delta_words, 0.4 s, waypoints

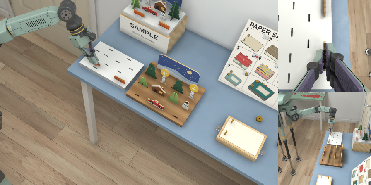R -139 1142 930, 40 88 -26, -54 0 -84, 3. Base. Camera 1201, 4 83 55, 100 -5 0

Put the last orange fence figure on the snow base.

R left 1 down 11 tipaway 0 close 3 B500500500
